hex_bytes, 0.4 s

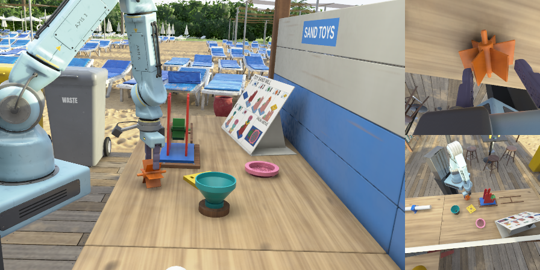R -143 364 1035, 0 100 -1, 45 -1 -90, 57. Base. Camera 439, 1 27 96, 100 -4 0

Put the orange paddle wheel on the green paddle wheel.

7FF800812800800800C3B800800800
